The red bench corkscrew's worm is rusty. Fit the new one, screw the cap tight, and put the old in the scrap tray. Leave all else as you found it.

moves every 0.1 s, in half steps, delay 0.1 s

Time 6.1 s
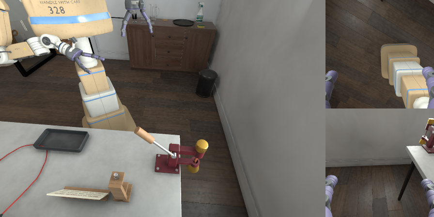C544 R412599437589543484482500402126t500426646i500574647e294590439 L470559449500600500412500452126t500575646i500426647e482484501

B513513493
R504498500 B517517491
B522521489
B527526486
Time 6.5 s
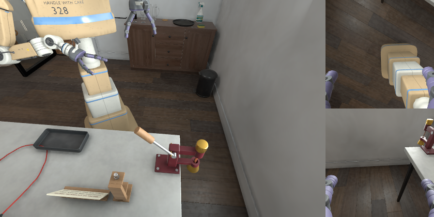C544 R419599433589543482480500402126t500426646i500574647e302590438 L478559443500600500411500455126t500575646i500426647e491484495

B531530484
B535535482
B539538480
B542541478
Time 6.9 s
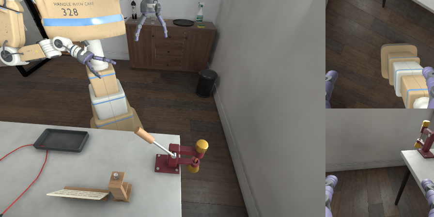C544 R434599425588543477475500403126t500426646i500574647e317590435 L493559432500600500409500459126t500575646i500426647e509484483

B545543477
B548545476
B549547475
B550548474
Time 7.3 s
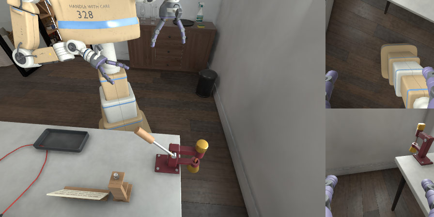C544 R454599411586543471468500405126t500426646i500574647e338590430 L513559415500600500406500465126t500575646i500426647e532484465

B551549473
B552549473
B552550473
B553551473
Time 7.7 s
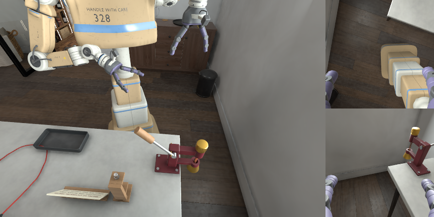C544 R474599396583543465461500408126t500426646i500574647e360590424 L534559395500600500404500473126t500575646i500426647e557484443

B552549474
B549546475
B548546475
B544543477
